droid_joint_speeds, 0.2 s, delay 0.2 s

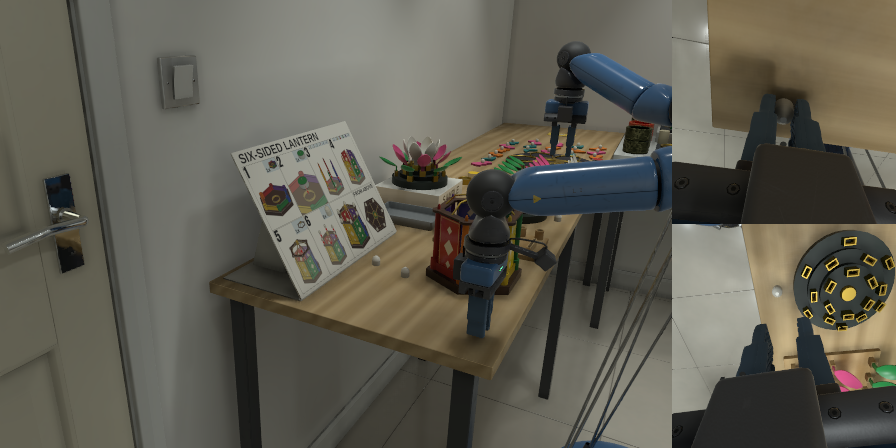R joints 31 -7 118 0 -112 -126, 339 -371 191, 0 1 -100, 100 8 0, 24. L joints 17 -13 95 0 -81 -17, 330 289 26, 0 -1 -100, 0 -100 1, 17. Torso joints 832. Base. Camera 126 1092 489, 48 -81 -34, -86 -51 0

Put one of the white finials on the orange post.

[-0.01, 0.00, 0.00, 0.00, 0.00, 0.01, 0.74, -0.36, 0.01, 0.57, 0.00, -0.56, 0.37, 1.00, 0.000, 0.000, 0.000, 0.00]
